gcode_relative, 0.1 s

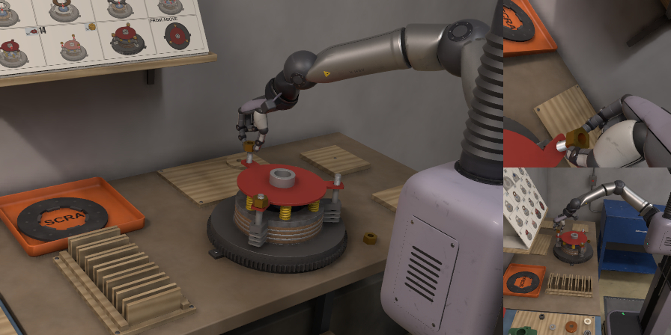R 642 -147 158, 1 0 -100, 99 16 1, 9, tips 12 25 104, 12 56 105, 6 37 53, -8 36 47. Base. Camera -336 640 676, 71 -57 -41, -60 -80 8

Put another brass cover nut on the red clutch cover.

G91 G1 X0.2 Y0.3 Z-4.5 A0.0 B0.0 C0.0 S0.0
